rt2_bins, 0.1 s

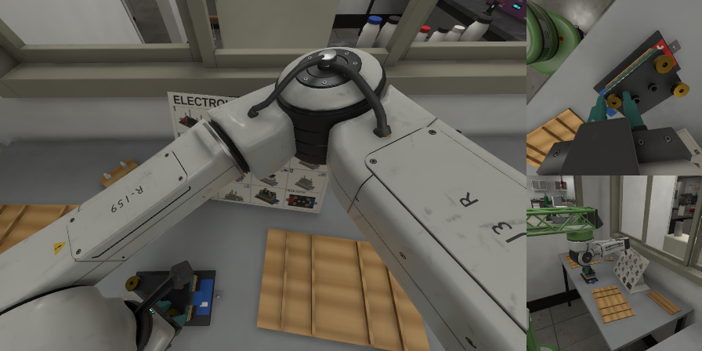R 455 369 100, 0 0 -100, 48 88 0, 32. Base. Camera 511 197 523, 52 2 -85, 3 -100 0

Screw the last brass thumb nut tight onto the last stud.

0 128 128 129 128 128 128 150 128 128 128
